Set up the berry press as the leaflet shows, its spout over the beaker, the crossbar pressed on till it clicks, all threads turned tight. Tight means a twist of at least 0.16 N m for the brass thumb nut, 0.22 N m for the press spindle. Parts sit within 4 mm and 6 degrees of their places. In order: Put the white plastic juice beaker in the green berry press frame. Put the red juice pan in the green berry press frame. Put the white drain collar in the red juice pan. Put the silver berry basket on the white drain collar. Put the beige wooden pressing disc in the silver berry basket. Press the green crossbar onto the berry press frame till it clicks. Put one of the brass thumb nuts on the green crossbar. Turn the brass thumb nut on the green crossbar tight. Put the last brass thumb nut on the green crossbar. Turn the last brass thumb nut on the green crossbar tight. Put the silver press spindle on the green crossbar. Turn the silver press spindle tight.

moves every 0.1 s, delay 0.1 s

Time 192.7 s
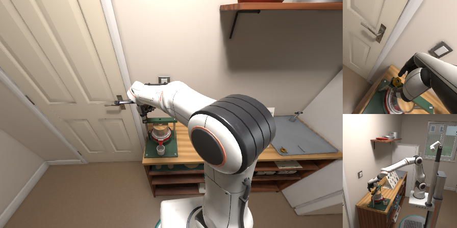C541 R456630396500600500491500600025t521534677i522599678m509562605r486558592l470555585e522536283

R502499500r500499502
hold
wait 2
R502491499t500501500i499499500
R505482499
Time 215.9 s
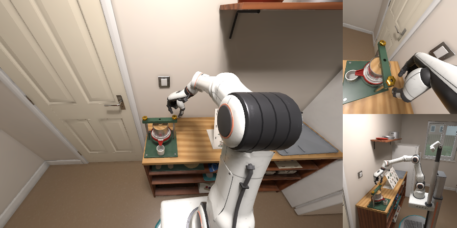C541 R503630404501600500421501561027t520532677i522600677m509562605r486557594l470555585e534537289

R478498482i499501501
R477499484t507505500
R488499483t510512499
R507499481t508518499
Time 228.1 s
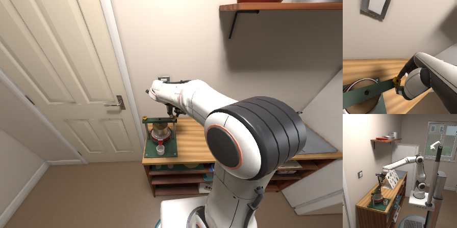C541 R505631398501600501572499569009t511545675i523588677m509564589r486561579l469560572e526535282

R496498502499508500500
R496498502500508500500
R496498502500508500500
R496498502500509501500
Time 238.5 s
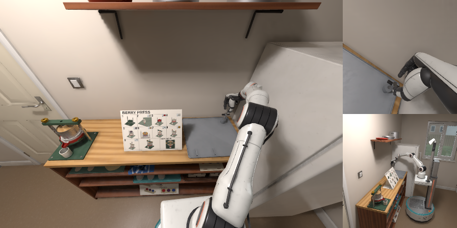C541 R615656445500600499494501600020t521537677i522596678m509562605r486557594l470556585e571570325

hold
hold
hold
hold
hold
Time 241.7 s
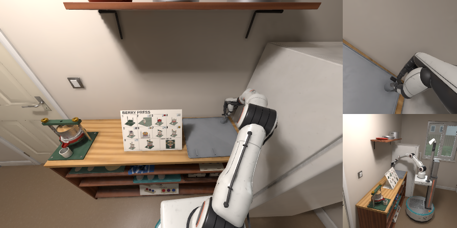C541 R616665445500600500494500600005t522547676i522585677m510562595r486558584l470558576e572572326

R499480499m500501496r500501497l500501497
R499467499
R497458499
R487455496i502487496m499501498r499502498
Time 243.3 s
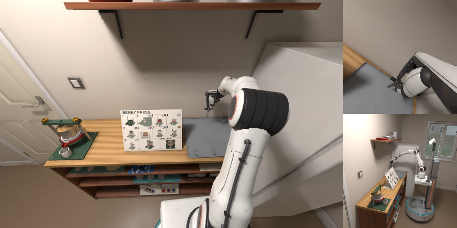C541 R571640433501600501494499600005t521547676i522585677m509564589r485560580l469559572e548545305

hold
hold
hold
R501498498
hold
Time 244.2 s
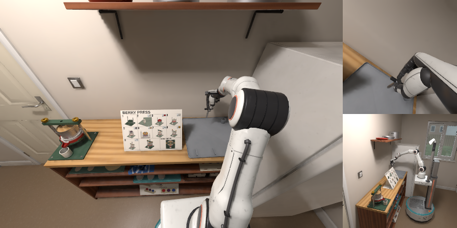C541 R571640433500600501494499600005t521547676i522585677m509564589r485560580l469559572e548545305

B504522500
B506534500
B507544501
B508552501
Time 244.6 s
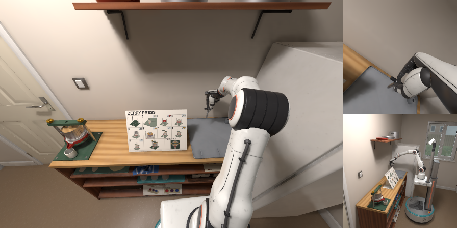C541 R571640433500600501494499600005t521547676i522585677m509564589r485560580l469559572e548545305

B510557501
B511560501
B511562501
B511562500
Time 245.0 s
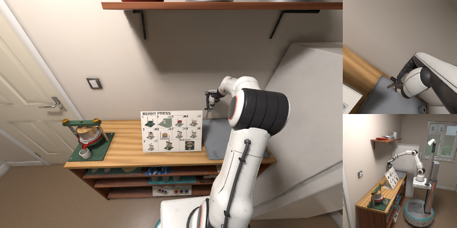C541 R571640433501600500494500600005t521547676i522585677m509564589r485560580l469559572e552545305

B510560500
B509555501
B508547501
B507538501
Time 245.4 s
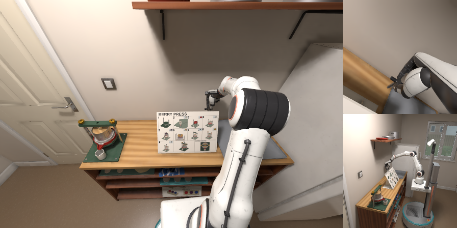C541 R571639433501600501494500600005t521547676i522585677m509564589r485560580l469559572e549545305

B505527500
B503516500
Rt502514496r500501499
hold
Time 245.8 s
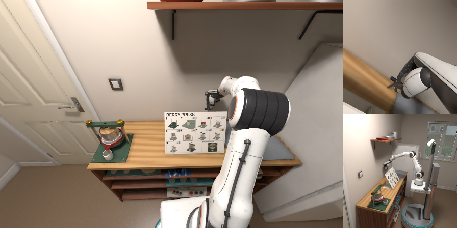C541 R571639433501600501494500600005t521547676i522585677m509564589r485560580l469559572e549545305

hold
hold
hold
R496491498
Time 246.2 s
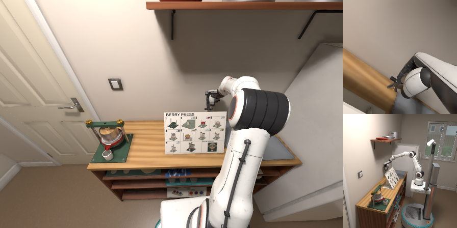C541 R571640433501600501494500600006t522547676i522585677m509564589r486561579l469559572e548545305

R491484497
R477481495
R464483493
R454482491500499500500
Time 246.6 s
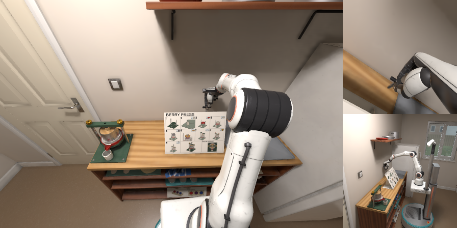C541 R562633431501600501494499600006t522547676i522585677m509564589r486561579l469559572e544542301

R451481490500498500500
R450481490499497500500
R449482490499496500500
R450483489499495500500
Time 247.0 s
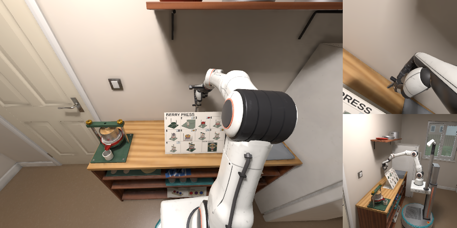C541 R540625427501600501490499600006t522547676i522585677m509564589r486561579l469559572e538538294

R450484488500494501500
R450485487500494501500
R450486487499495501500
R450487487499495501500
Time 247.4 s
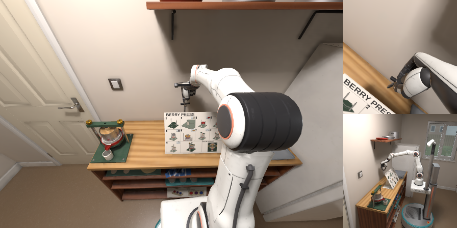C541 R515619421501600501482500598006t522547676i522585677m509564589r486561579l469559572e534537288

R449488486499494501500
R451489485500494501500
R450488485500495502500
R450489484499495502500
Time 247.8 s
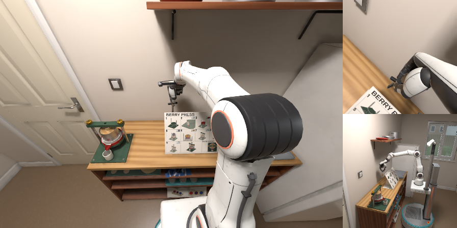C541 R492614415500600500474500596006t522547676i522585677m509564589r486561579l469559572e530536285

R450490484499494501500
R449491484500494501500
R450491485500495501500
R451491485500495501500
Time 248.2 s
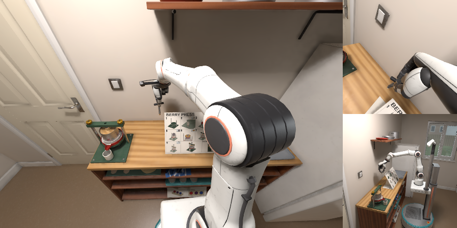C541 R472611410501600500467500594006t522547676i522585677m509564589r486561579l469559572e527536285

R451491484499494501500
R450491484499494501500
R451492484500495501500
R450492484500495501500
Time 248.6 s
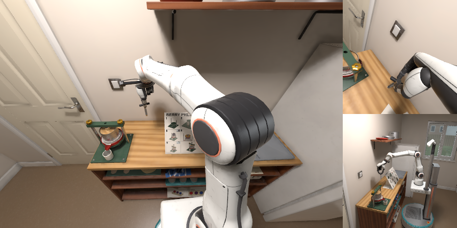C541 R450608403501600500459501591006t522547676i522585677m509564589r486561579l469559572e521537286

R450492484500494502500
R450493484500494502500
R451493484500495501500
R451494484500495501500
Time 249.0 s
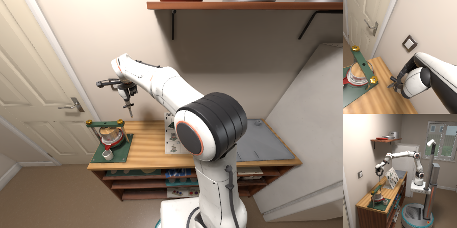C541 R424605395500600500451501587006t522547676i522585677m509564589r486561579l469559572e514540290

R451495484500496501500
R450495484500497501500
R451495483500498501500
R455496484
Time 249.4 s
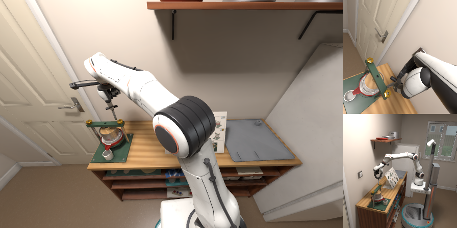C541 R405604389501600499448501585006t522547676i522585677m509564589r486561579l469559572e503545294

R460497487
R473503491
R487510495
R497507498
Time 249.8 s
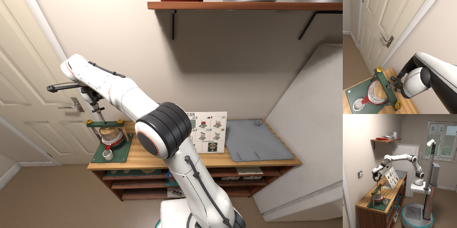C541 R392606386501600499448501585006t522547676i522585677m509564589r486561579l469559572e495550296

hold
hold
R502498499500499501500
hold
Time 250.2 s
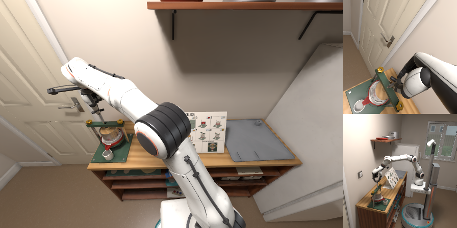C541 R392607385500600499447500585006t522547676i522585677m509564589r486561579l469559572e495550296

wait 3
R502498499
hold
R502498499
hold
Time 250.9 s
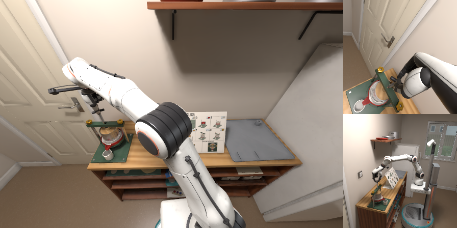C541 R392607385499600499447500585006t522547676i522585677m509564589r486561579l469559572e495549296

hold
R502498500
R502499502
R502501503501500500500
R501502503
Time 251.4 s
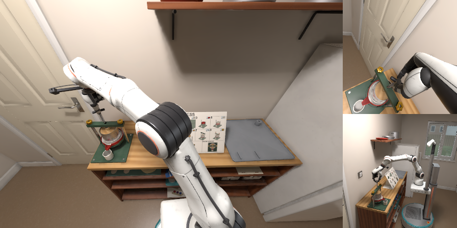C541 R392607386499600500447500585006t522547676i522585677m509564589r486561579l469559572e495550296

R501502501
R501503500
R502504499
R502504499
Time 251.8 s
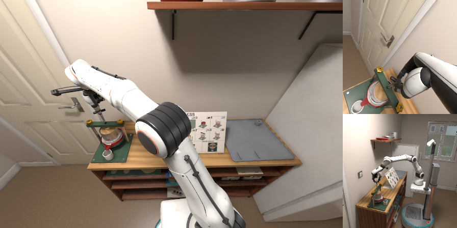C541 R392609387499600500447500585006t522547676i522585677m509564589r486561579l469559572e495550296

R502503499
R501503499
R501503499
R501504499
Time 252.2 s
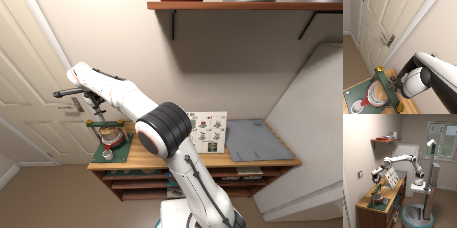C541 R392612387499600500447500585005t522547676i522585677m509564589r486561579l469559572e495550296

R501503499
R501498499
hold
hold
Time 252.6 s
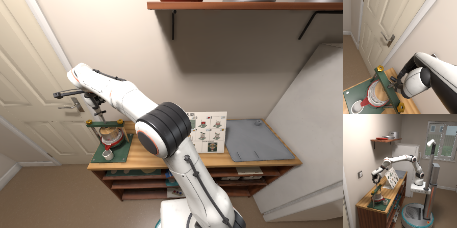C541 R392612387499600500447500585006t522547676i523585677m509564589r486561579l469559572e495550297

R502498499
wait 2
R502499499t501509498i502491497
Rt500502499i500498499
Rt500499500i500501500
Rt500499500i500501500
Rt500498500i500502500
Rt500497500i499502500
Rt500492500i499507500m500500503r500499502l500499502
Rt499488500i499513500m500496506r501495505l500499505
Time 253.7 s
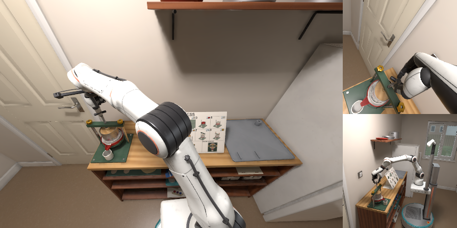C541 R392612387499600500447500585011t522544676i522589678m509564589r486561579l469559572e495550296

Rt499484500i499517500m500498510r500497509l500498504
Rt500487500i500513500m500500505r500499505l501498507
Rm500501509r500500503
Rm500501507r500500503l500500504
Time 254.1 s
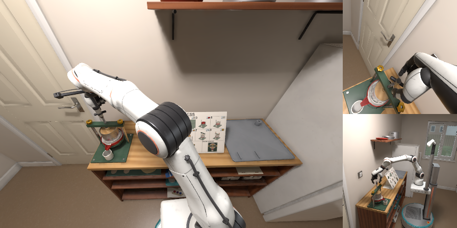C541 R392612387499600500447500585036t521527676i521606678m509562598r486557587l469557579e495550296

Rl501500502
Rm500500502r500500503l501500502
R505499498m500500501r500500503
R518500495501500499500r500500503l500499502
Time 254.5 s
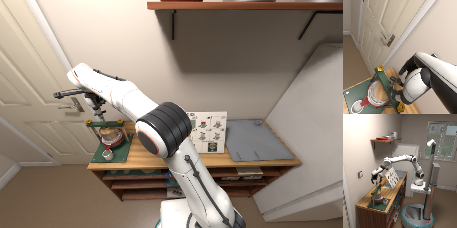C541 R392612387499600500447500585038t522525676i522607678m509562605r486557591l470556583e496549296

R528501491r500500503
R528499488
R521499484
R513500480i500498500l501500500
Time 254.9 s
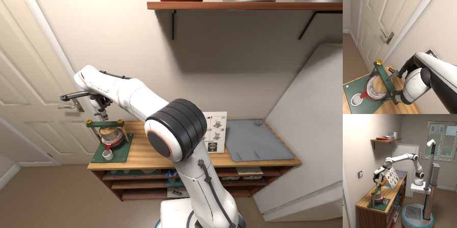C541 R403613383500600501447499585040t522525676i521610678m509562605r486557594l469555584e504543290

R506500476
R496499477499500499500i500497500
R488499480i500496500
R481500486i500496500
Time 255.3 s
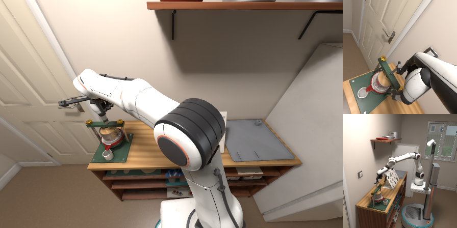C541 R403613375500600501447499585039t522525676i521609678m509562605r486557594l470555584e506541286

R478500494
R478500503i501499500
R481500512
R488501519i501502501
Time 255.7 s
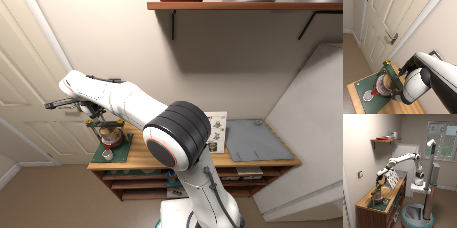C541 R394613374501600500447500585036t522525676i521604678m509562605r486557594l470555584e499545289

R496501523i500504501
R506499523i500506501
R514499520
R521499514i499505500
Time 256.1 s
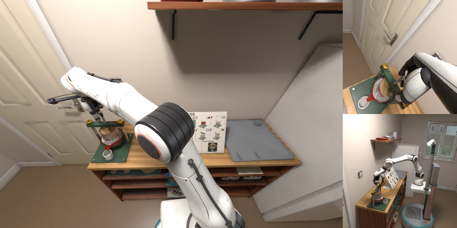C541 R393614382501600500447501585038t522525676i523606678m509562605r486557594l470555584e497548294

R525499506
R525498496i498501500
R522498487i499498500
R515499480
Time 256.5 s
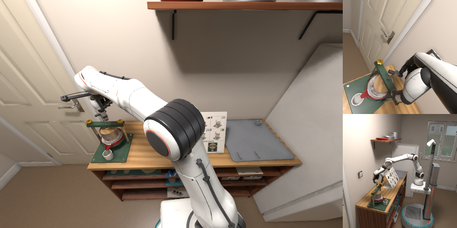C541 R402614384500600500447500585041t522525676i521612679m509562605r486557594l470555584e504543290

R507500477i500495499
R497500477i500494499
R489499479i500494499
R483499485i501495500
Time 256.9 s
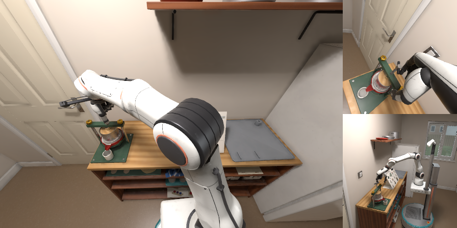C541 R402614374500600501447500585039t522525676i520609678m509562605r486557594l470555584e506541286

R479500492
R478500502
R481500511i501500500
R487501518i501502500
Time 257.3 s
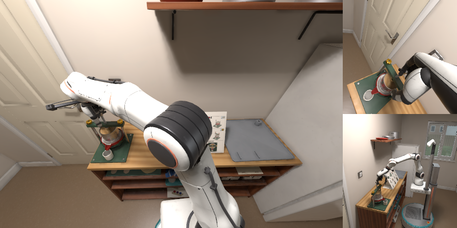C541 R394614373501600500447500585036t522525676i521603678m509562605r486557594l470555584e499545289

R495501522i500504500
R505499523i500506501
R513499520i499507501
R520499515i499506500
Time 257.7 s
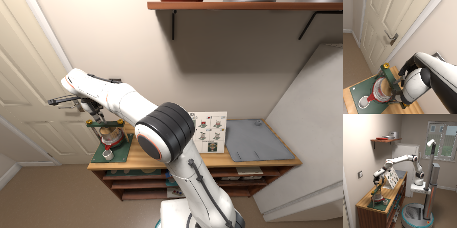C541 R394615383501600500447501585038t522525676i523607678m509562605r486557594l470555584e497548294

R524499507
R525498498i499501500
R522498489i499499500
R516499481i499497500
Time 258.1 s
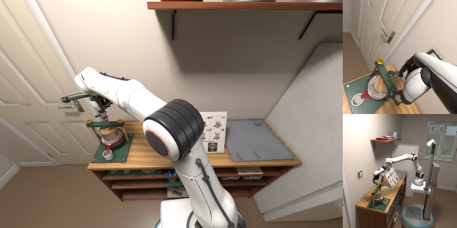C541 R403615383500600500447500585041t522525676i521613678m509562605r486557594l470555584e504543291

R509500477i499495500
R499500476i500494500
R491499478i501493500
R484499484i501493500
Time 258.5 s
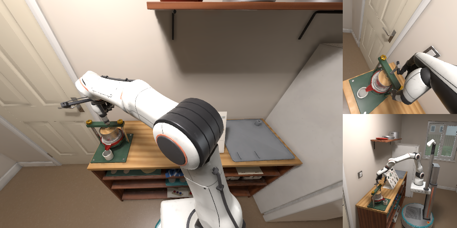C541 R403615375500600501447499585040t522525676i520611678m509562605r486557594l470555584e506541286

R479500491i501495500
R478501501i501497500
R480501509i501500500
R486500517i501502500
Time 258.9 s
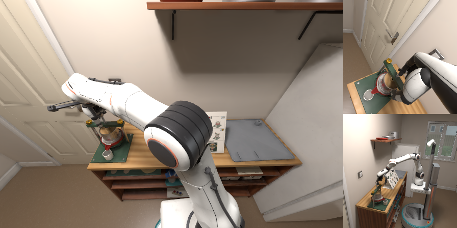C541 R393616374501600500447500585036t522525676i521602678m509562605r486557594l470555584e499545289

R493500521i501504500
R503500524i500506500
R512499522i499507500
R520499516i498507500
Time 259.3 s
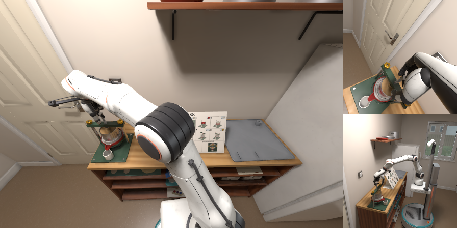C541 R392616382501600500447501585037t522525676i523604678m509562605r486557594l470555584e497548294

R524498508
R525498498
R523499490
R516499482i500497500
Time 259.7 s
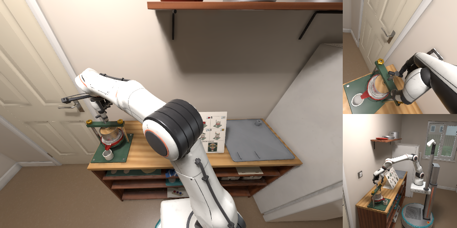C541 R402616384500600500447500585041t522525676i521612678m509562605r486557594l470555584e503544291

R509499478i500496500
R501500476i500495500
R492500478i500494500
R484500483i501494500
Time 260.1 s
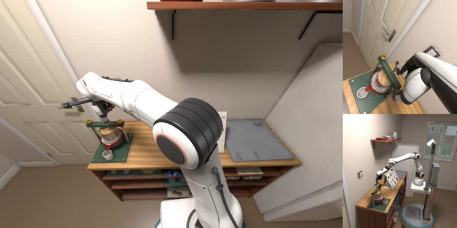C541 R404617376500600501447499585040t522525676i520611678m509562605r486557594l470555584e506541286

R479499490i501495500
R478500499
R479500508i501499501
R485501516i501501501
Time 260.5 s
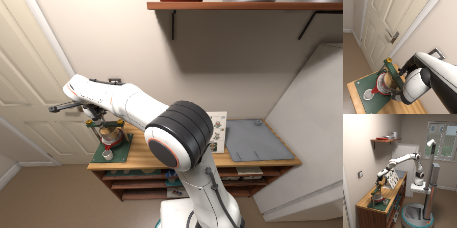C541 R394617374501600500447500585036t522525676i521603678m509562605r486557594l470555584e500544289

R492501521i501503501
R502500523i500506500
R510499522i499507500
R518499517i499507500
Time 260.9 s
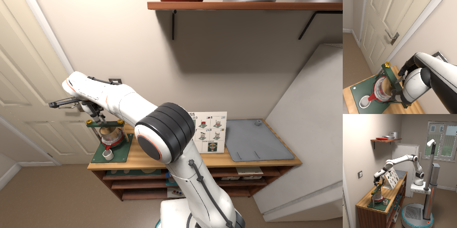C541 R392617381501600500447501585036t522525676i523604678m509562605r486557594l470555584e496548294

R521499512i498505500
R514498504
hold
Ri499498500
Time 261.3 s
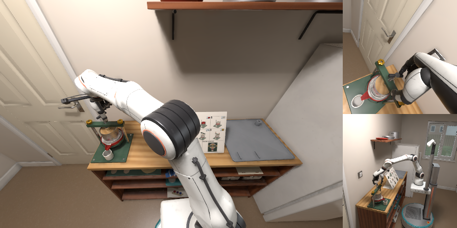C541 R398617386500600500447500585040t522525676i521611678m509562605r486557594l470555584e499547294

hold
Ri500497500
R505499499i500496499
R507499498501501500500
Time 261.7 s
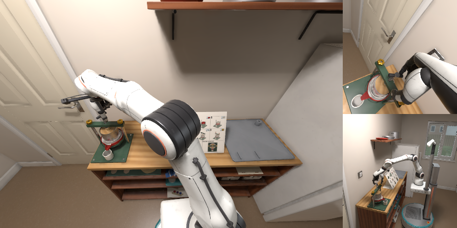C541 R398617386501600500447500585040t522525676i521611678m509562605r486557594l470555584e500546294

R508499497i500495499
R508498497
R508498497i500493500
R508499497i500492500
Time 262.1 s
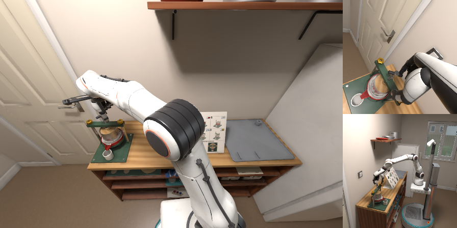C541 R400617385500600501447499585041t522525676i521613678m509562605r486557594l470555584e502545292

R507499497i500490500
R506499497i500488499
R506499498i500486499
Ri500485498
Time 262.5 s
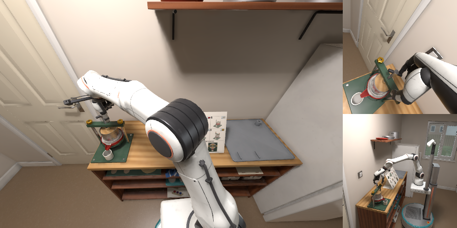C541 R401617384500600501447499585042t522525676i521614679m509562605r486557594l470555584e503544292

R505499498i500484498
Ri500483498
Ri500483498
Ri500482498
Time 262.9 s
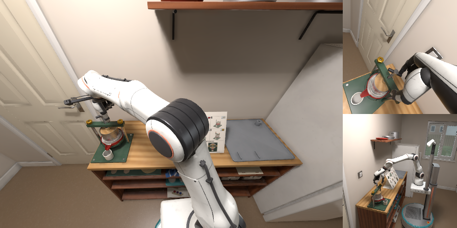C541 R402617384500600501447499585041t522525676i521613678m509562605r486557594l470555584e503544291

Ri501481498
Ri501480497
hold
R504499497i501480497
